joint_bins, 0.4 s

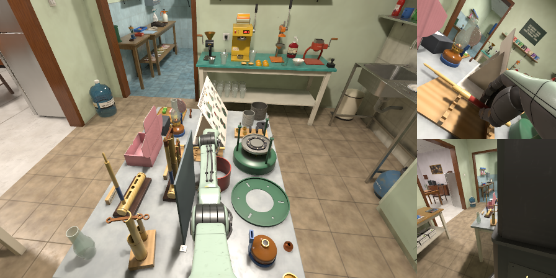R joints -10 49 48 -8 -43 10, 931 140 64, 31 1 -95, 95 5 31, 9, tips 19 41 148, 31 69 150, 9 70 150, -13 49 71. Torso joints 524. Base. Head 9 38. Camera 115 13 758, 78 12 -61, 15 -99 0

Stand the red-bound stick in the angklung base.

128 128 134 129 122 127 0 128 128 128 128 128 128 128 128 128 128 130 126 128 128 128 128 128 128
